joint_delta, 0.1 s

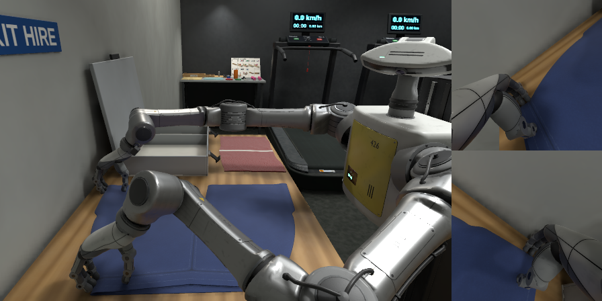R joints 84 34 -66 36 -109 58 -157, 884 -173 16, 0 -1 -100, 100 -3 0, 49, tips 13 18 134, 25 84 135, 6 84 135, -11 85 131. L joints 60 46 -46 92 46 -78 49, 780 231 17, 0 0 -100, -100 3 0, 49, tips 13 -19 134, 25 -83 136, 6 -84 135, -11 -84 131. Torso joints 527. Base. Camera 585 734 479, -8 -94 -34, -100 8 2

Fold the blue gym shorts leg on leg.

R497498499498499496501501t500500500i500499500m500500500r500500500 L498499499498498502500501t500500500i500500500r500500500 B500500500
